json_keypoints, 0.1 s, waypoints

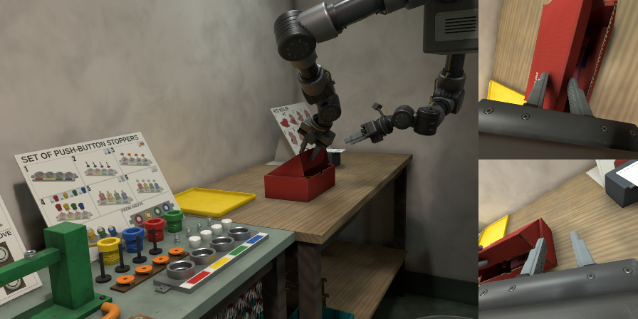R 435 -184 901, 91 0 -42, -11 -97 -23, 40. L 516 42 887, 50 -35 -79, -85 0 -53, 33. Base. Camera -69 1464 1160, 51 -84 -18, -86 -51 -5
{"right": {"points": [326.0, -183.1, 951.7, 438.0, -154.5, 907.6, 431.3, -212.7, 894.0]}, "left": {"points": [455.7, 84.0, 982.3, 493.2, 42.3, 872.9, 537.9, 42.6, 901.0]}, "base": [0.0, 0.0, 0.000]}

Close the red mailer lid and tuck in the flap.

{"right": {"points": [320.2, -246.5, 972.2, 432.8, -219.3, 928.8, 421.6, -274.2, 907.0]}, "left": {"points": [425.5, 83.8, 941.8, 482.7, 42.6, 840.7, 523.3, 42.7, 879.1]}, "base": [-0.1, 0.0, 0.000]}
